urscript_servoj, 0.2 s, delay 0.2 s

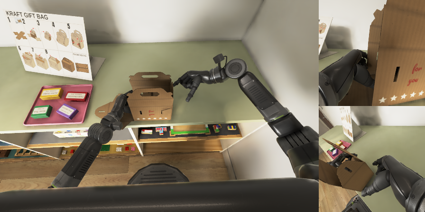R joints 33 41 -33 96 90 -66 23, 440 -113 909, -43 66 -61, 89 41 -18, 66, tips 15 -9 124, 15 101 125, 6 44 75, -10 41 66, -22 39 59. L joints -6 23 -22 107 35 -8 27, 443 82 837, 45 -72 -53, -85 -16 -50, 58, tips 18 3 124, 15 -97 125, 6 -44 74, -10 -40 66, -21 -40 59. Torso joints 313. Base. Head -2 57. Camera 72 -4 1389, 52 -2 -85, -4 -100 0
servoj([0.5793, 0.7074, -0.5722, 1.6811, 1.5695, -1.1471, 0.3930]) # right
rq_move(79) # right
set_thumb([0.015, -0.009, 0.124]) # right
set_index([0.015, 0.101, 0.125]) # right
set_middle([0.006, 0.044, 0.075]) # right
set_ring([-0.010, 0.041, 0.066]) # right
set_little([-0.022, 0.039, 0.059]) # right
servoj([-0.0963, 0.4085, -0.3844, 1.8749, 0.6188, -0.1467, 0.4665]) # left
rq_move(102) # left
set_thumb([0.018, 0.003, 0.124]) # left
set_index([0.015, -0.097, 0.125]) # left
set_middle([0.006, -0.044, 0.074]) # left
set_ring([-0.010, -0.040, 0.066]) # left
set_little([-0.021, -0.040, 0.059]) # left
set_torso([0.313])
set_base([0.000, 0.000, 0.0000])
set_head([-0.0399, 0.9932])

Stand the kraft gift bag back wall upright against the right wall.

servoj([0.5893, 0.7305, -0.5529, 1.6736, 1.6054, -1.1770, 0.3844]) # right
set_thumb([0.016, -0.009, 0.124]) # right
set_ring([-0.010, 0.040, 0.065]) # right
set_little([-0.021, 0.039, 0.059]) # right
servoj([-0.0798, 0.4231, -0.4104, 1.8289, 0.6137, -0.1265, 0.4500]) # left
rq_move(83) # left
set_thumb([0.000, 0.009, 0.120]) # left
set_index([0.016, -0.096, 0.126]) # left
set_base([0.000, 0.000, -0.0002])
